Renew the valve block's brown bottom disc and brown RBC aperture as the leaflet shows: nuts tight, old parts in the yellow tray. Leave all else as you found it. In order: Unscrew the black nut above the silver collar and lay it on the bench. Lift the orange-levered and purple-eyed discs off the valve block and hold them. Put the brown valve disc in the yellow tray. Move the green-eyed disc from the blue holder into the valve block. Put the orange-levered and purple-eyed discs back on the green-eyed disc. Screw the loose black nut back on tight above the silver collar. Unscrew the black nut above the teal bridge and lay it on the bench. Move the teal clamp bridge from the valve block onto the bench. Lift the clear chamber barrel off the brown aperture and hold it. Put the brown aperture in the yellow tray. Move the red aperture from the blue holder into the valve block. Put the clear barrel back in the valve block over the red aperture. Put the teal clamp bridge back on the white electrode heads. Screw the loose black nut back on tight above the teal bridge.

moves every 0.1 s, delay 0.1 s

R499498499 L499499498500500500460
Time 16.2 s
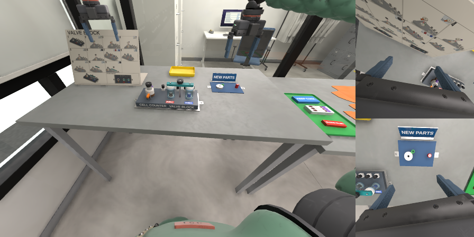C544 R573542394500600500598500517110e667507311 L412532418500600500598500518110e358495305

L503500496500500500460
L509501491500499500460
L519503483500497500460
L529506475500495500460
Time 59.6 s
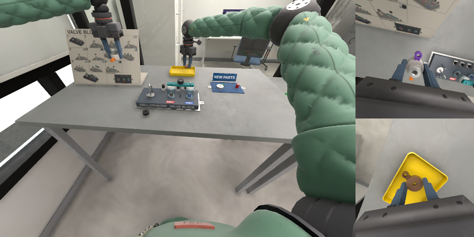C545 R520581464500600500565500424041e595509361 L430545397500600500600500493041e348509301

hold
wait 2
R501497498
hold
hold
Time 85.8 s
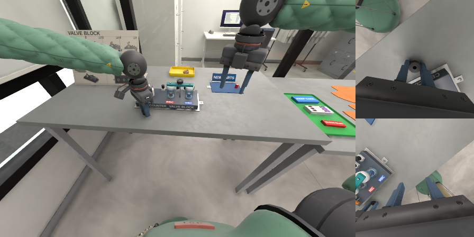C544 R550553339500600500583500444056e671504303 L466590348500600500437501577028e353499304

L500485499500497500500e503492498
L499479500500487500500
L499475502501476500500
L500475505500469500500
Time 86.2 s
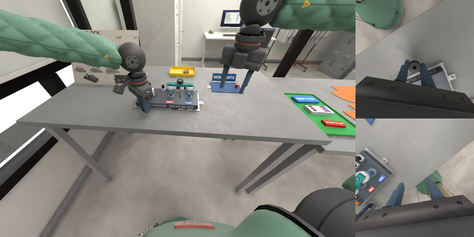C544 R550553339500600500583500444056e671504303 L466583349500600500427501568028e354495302

L500478507500466500500e510482497
L500481509500466500500e511482498
L500483509500467500500e511484499
L500484510500465500500e512485500
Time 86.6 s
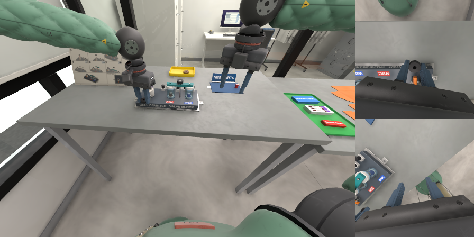C544 R550553339500600500583500444056e671504303 L466575352500600500403500524028e356487299

L500486511500466500500e512486500
L500488511500467500500
L500488512500466500500
L501488512500466501500
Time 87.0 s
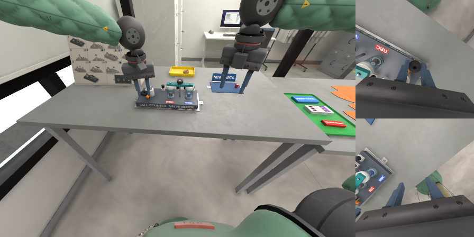C544 R550553339500600500583500444056e671504303 L467569357500600500404500473028e361480297

L501489513500466501500e517484502
L501490514501466500500e517484501
L500490514501466500500e516486502
L500489515500466500500e518487503
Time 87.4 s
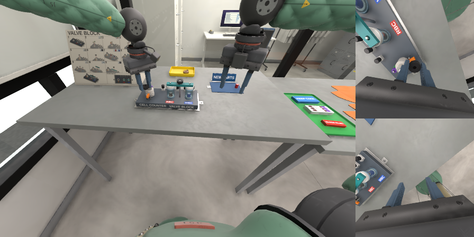C544 R550553339500600500583500444056e670504303 L467565365500600500435500424028e368471296

L500490517500466500500e519487504
L501491518501469500500e520489506
L501492518501473500500e519492507
L500499513500481500500e515497509
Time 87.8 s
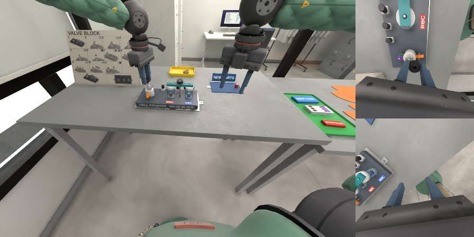C544 R550553339500600500583500444056e670504303 L468561373500600500477500403028e376464296

L500504507500489500500
L499506502
L499505500
hold
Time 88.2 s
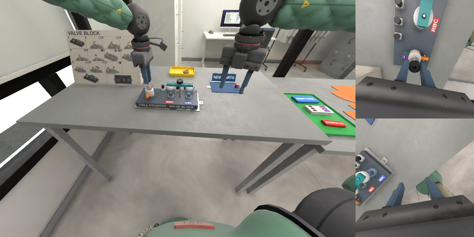C544 R550553339500600500583500444056e670504303 L468564375500600500486500401028e378464297

hold
L500499498500499500500
hold
hold
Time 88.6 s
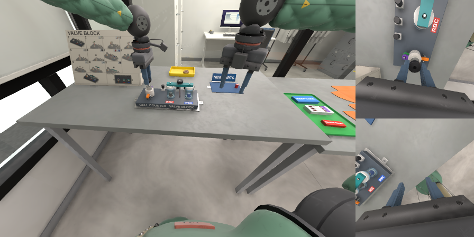C544 R550553339500600500583500444056e670504303 L468564375500600500487500401028e378464297

hold
L498500499
L498502499500501499500
L499503499
L499503499
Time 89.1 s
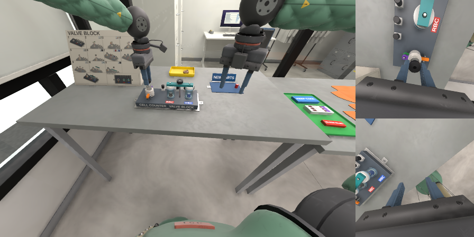C544 R550553339500600500583500444056e670504303 L468565375500600500486500401028e378465298

L500504499
L500504499
L499505499
L499503499
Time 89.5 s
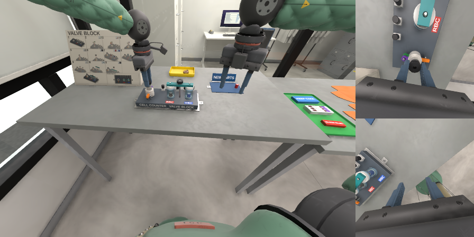C544 R550553339500600500583500444056e670504303 L468567375500600500486500401028e378466299

hold
L499499499
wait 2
L499499499501514500500
L499499499501529500500
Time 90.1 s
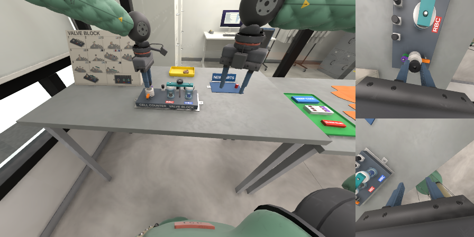C544 R550553339500600500583500444056e670504303 L468568375500600500486500401028e378466299

L499499499500541500500
L499500499501549500500e487526513
L499500499501553500500
L499500499501553500500
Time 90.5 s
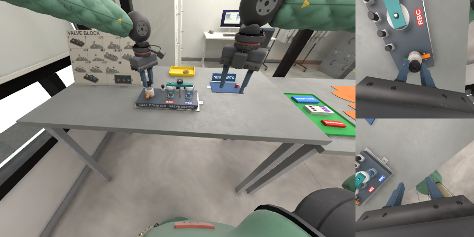C544 R550553339500600500583500444056e670504303 L468568375500600500428500430028e370476303

L499500499500553499500e489526513
L499500499500553499500
L499500499501553500500
L499500499501553500500e492525511
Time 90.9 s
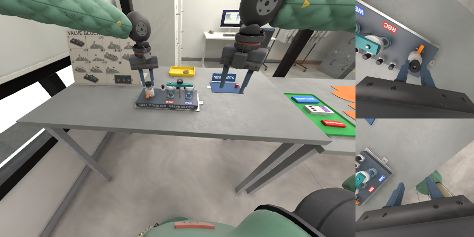C544 R550553339500600500583500444056e670504303 L468568375500600500400500491028e366483305

L499500499500552499500
L499500499500552499500e494523510
L499500499500553499500
L499500499500553499500
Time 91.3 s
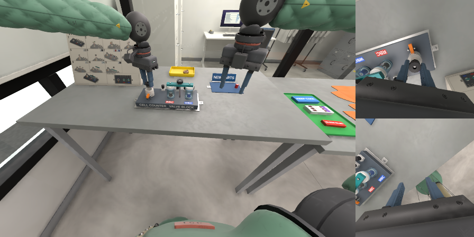C544 R550553338500600500583500444056e670504303 L468568375500600500424500565028e362492308

L499500499500553499500e496521509
L499500499500553500500
L499500499500553500500
L499500499500552499500e498520508
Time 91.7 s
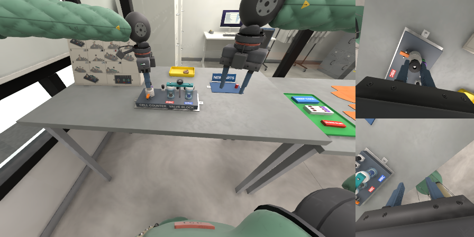C544 R550553338500600500583500444056e670504303 L468568375500600500503500600028e359503311

L499500499500552500500
L499500499500552500500
L499500499500553500500e499519508
L499500499500553500500
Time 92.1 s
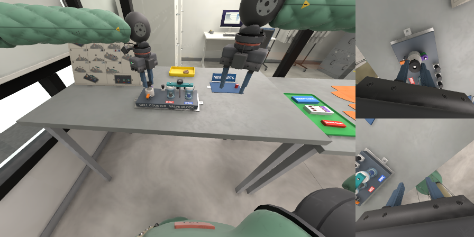C544 R550553338500600500583500444056e670504303 L468568375500600500565500576028e358508313

L499500499500552500500e501516507
L499500499500552500500
L499500499500552500500e501516507
L499500499500551500500
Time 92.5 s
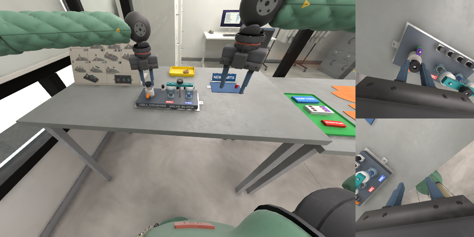C544 R550553338500600500583500444056e670504303 L468568375500600500600500506028e357514314

L499500499500544500500
L499500499500534500510e500511504
L499500499500520500509
hold
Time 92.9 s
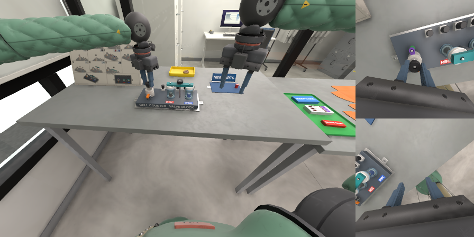C544 R550553338500600500583500444056e671504303 L468568375500600500583500444028e357518316

L499500499500501500500
L499499498500498500500
L499498498500486500500
L499498498501471500500
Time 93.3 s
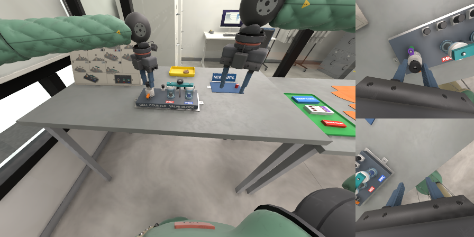C544 R550553338500600500583500444056e671504303 L468569375500600500580500440037e357519316

L500498499501459500500e502491499
L500498499500452500500
L499498499500449499500e504489499
L499499499500447499500
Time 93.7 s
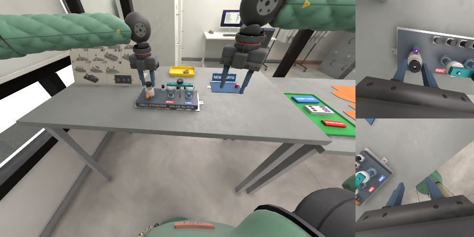C544 R550553338500600500583500444056e671504303 L468568375500600500600500491037e357515315

L499498499500448500500e504489499
L499499499500447500500
L499498499500448500500e505488499
L500498499500448500500
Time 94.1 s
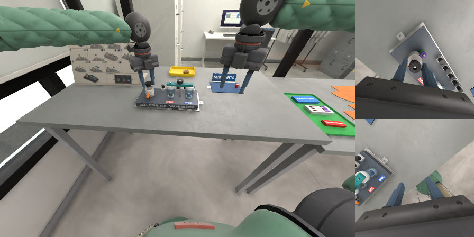C544 R550553338500600500583500444056e671504303 L468568375500600500576500565037e358509313

L500498498500449500500e506487499
L499499498500449499500
L499499499500448500500e505487498
L499499499500447500500
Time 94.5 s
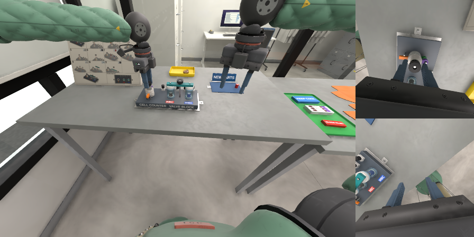C544 R550553338500600500583500444056e671504303 L468568375500600500509500600037e359502311

L500498499500447500500e508484498
L500499499500449500500
L499498499500447500500
L499498499500448500500e509484498
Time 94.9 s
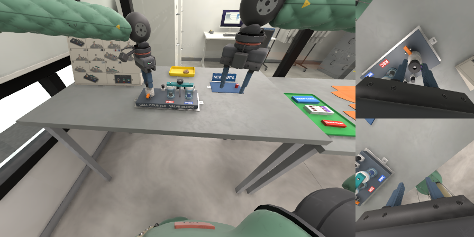C544 R550553338500600500583500444056e671504303 L468568375500600500428500569037e362493308

L499498499500448500500
L499499499500448500500e512482498
L499499498500448500500
L500498499500448500500
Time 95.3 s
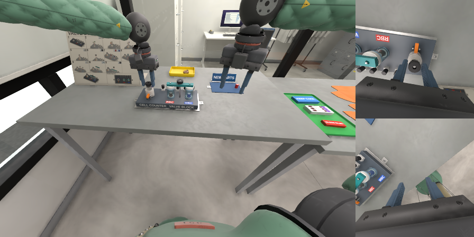C544 R550553338500600500583500444056e671504303 L468569375500600500400500498037e366484305

L499498499500448500500e515480497
L499499499500448500500
L500498498500447500500
L499498498500450500500e518480496
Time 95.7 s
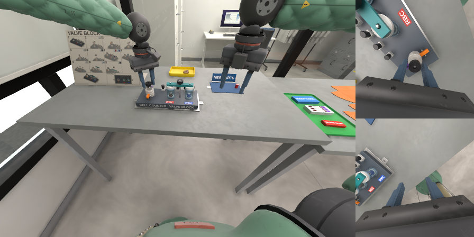C544 R550553338500600500583500444056e671504303 L468569375501600500425500434037e370477303

L499498499500455500500
L499498499500465500500
L499499499500479500500
L499499499
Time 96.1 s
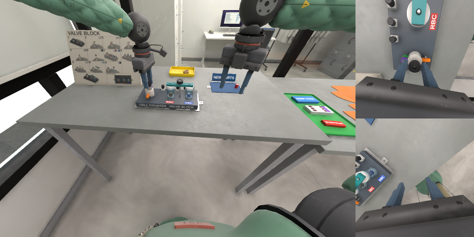C544 R550553339500600500583500444056e670504303 L468568375501600500481500402037e376468299

hold
L499499499500501500483
hold
hold
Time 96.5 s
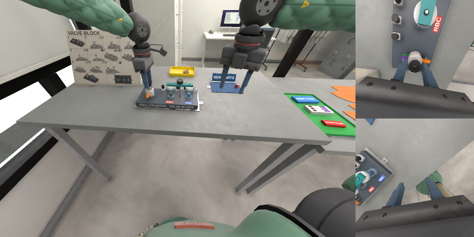C544 R550553339500600500583500444056e670504303 L468569375500600500487500401032e377467299

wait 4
L500498499
L501498498
hold
hold
hold
L501497499500514500500
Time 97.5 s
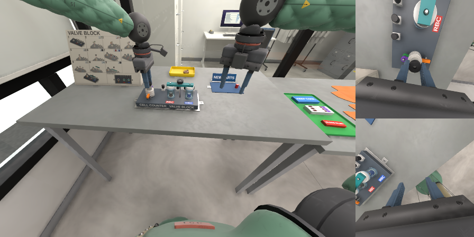C544 R550553338500600500583500444056e671504303 L468569375500600500486500401028e377467299

L501497499500529500500
L501497499500542500500
L501497498500549499500e487525513
L501497498500552499500
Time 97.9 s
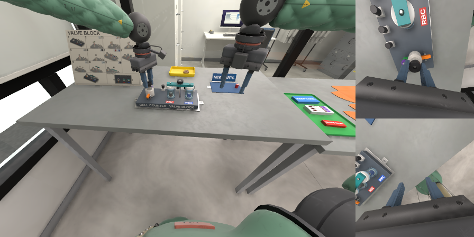C544 R550553338500600500583500444056e671504303 L468569375500600500442500418028e373472301

L501497498500552500500
L501497498500552499500e489527512
L501497498500552499500
L500497498500553499500
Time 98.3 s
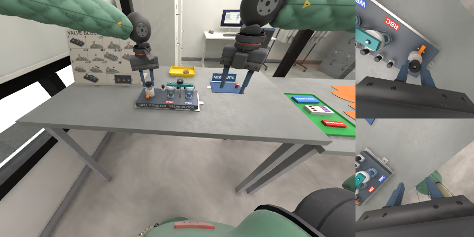C544 R550553338500600500583500444056e671504303 L468569375500600500402500482028e368482304

L500497498500553499500e492525511
L500497498500553499500
L500497498500553499500e495523510
L500497498500552499500
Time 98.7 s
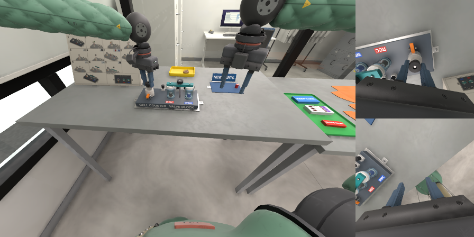C544 R550553338500600500583500444056e671504303 L468569375500600500418500558028e363491307

L500497498500551500500
L499497498500553500500e496521509
L499497498500552500500
L499497498500552500500e499519509
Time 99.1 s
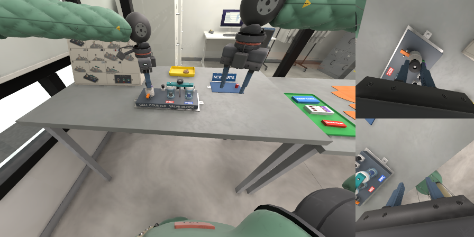C544 R550553338500600500583500444056e671504302 L468569375500600501483499598028e360499310

L499497499500553500500
L499497499500553500500e500517508
L499497499500551500500
L499497499500552500500
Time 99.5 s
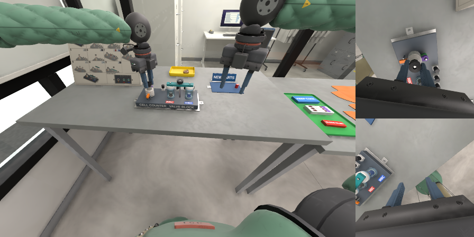C544 R550553338500600500583500444056e671504303 L468569375500600500558500582028e358506312

L499497499500553500500e501517508
L499497499500552500500
L499497500500552500500e502514507
L500497500500552500500
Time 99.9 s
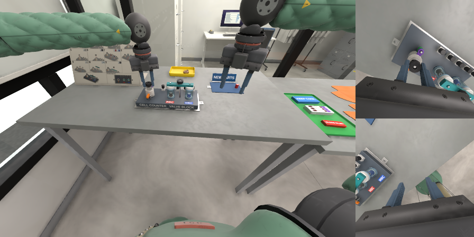C544 R550553338500600500583500444056e671504303 L468569375500600500600500506028e357514314

L500497500500550500500
L500497500500545500500e502512506
L500497500501535500510
L500497500501520500509
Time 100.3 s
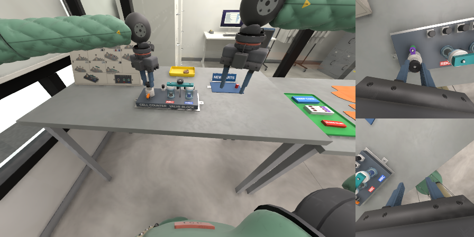C544 R550553338500600500583500444056e671504303 L468569375500600500586500448028e357518315

L500497499500507500500
L500498499
L500499499500497500500
L499499499500484500500
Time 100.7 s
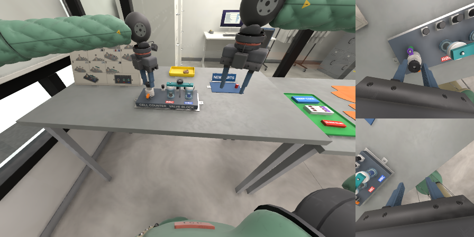C544 R550553338500600500583500444056e671504303 L468568375500600500579500439037e357519316

L499499498500470500500e502494500
L499499498500457500500
L499499499500449500500e503490499
L499499499500446500500
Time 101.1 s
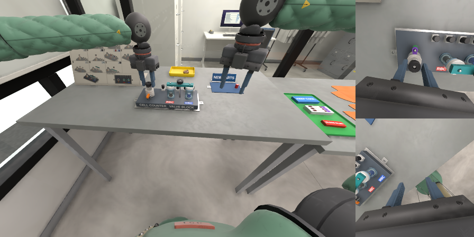C544 R550553338500600500583500444056e671504303 L468569375500600500599500485037e357517315

L499498499500445500500e504488499
L500498499500445500500
L500498499500445500500e505488499
L499499499500444500500
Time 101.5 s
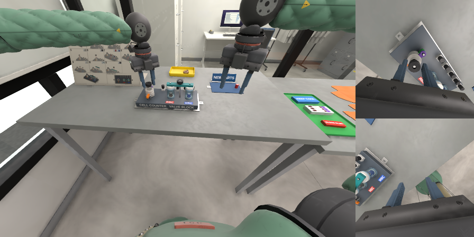C544 R550553338500600500583500444056e671504303 L468569375500600500570500571037e358509313

L499498499500446500500e505486498
L499498498500445500500
L500498498501444500500
L500499499500444500500e506486498
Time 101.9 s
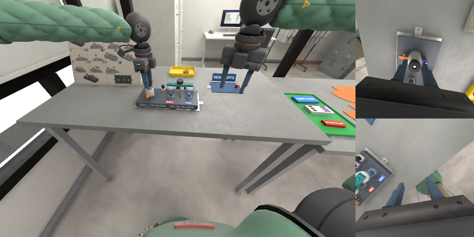C544 R550553338500600500583500444056e671504303 L468568375500600500505500600037e359503311

L499499499500445500500
L499498499500445500500e508484498
L499498499500444500500
L499498499500445500500e510483498
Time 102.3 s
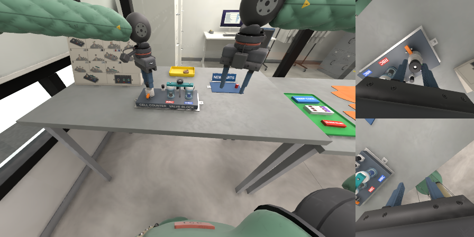C544 R550553338500600500583500444056e671504303 L468569375500600500429500571037e362496309

L499499499500445500500
L499498499500445500500e511482497
L499498499500445500500
L500498498500446500500e514480497
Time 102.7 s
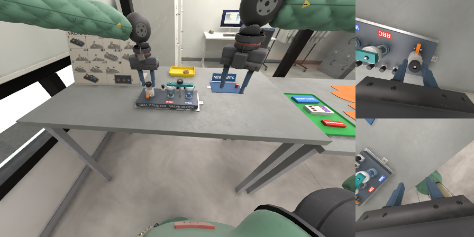C544 R550553338500600500583500444056e671504303 L468568375500600500400500495037e365487306

L499499498500447500500
L499498499500452500500
L500498499500462500500
L499499499500478500500
